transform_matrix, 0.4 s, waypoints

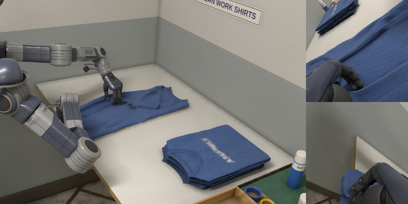R 339 68 821, 5 23 -97, 19 95 24, 0, tips 14 40 125, 24 49 125, 6 50 125, -10 43 56, -22 42 51. L 617 129 820, 0 1 -100, -33 95 1, 26, tips 15 -26 124, 24 -66 125, 7 -68 125, -10 -40 66, -21 -40 60. Base. Camera -120 -1306 1692, 50 73 -47, 84 -54 7
right matrix: -0.981 0.186 0.049 0.339 0.192 0.953 0.235 0.068 -0.003 0.240 -0.971 0.821; gripper: 0.000; thumb: 0.014 0.040 0.125; index: 0.024 0.049 0.125; middle: 0.006 0.050 0.125; ring: -0.010 0.043 0.056; little: -0.022 0.042 0.051
left matrix: -0.946 -0.325 -0.002 0.617 -0.325 0.946 0.013 0.129 -0.002 0.013 -1.000 0.820; gripper: 0.026; thumb: 0.015 -0.026 0.124; index: 0.024 -0.066 0.125; middle: 0.007 -0.068 0.125; ring: -0.010 -0.040 0.066; little: -0.021 -0.040 0.060
base: 0.000 0.000 0.000

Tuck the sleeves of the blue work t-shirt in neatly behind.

right matrix: -0.981 0.186 0.048 0.338 0.192 0.953 0.235 0.068 -0.002 0.239 -0.971 0.821; thumb: 0.021 0.079 0.102; index: 0.018 0.029 0.116; middle: 0.004 0.033 0.114; ring: -0.011 0.042 0.057; little: -0.021 0.041 0.051
left matrix: -0.946 -0.325 -0.002 0.617 -0.325 0.946 0.013 0.128 -0.002 0.013 -1.000 0.820; gripper: 0.013; thumb: 0.015 -0.031 0.124; index: 0.024 -0.058 0.125; middle: 0.007 -0.060 0.125; ring: -0.010 -0.040 0.065
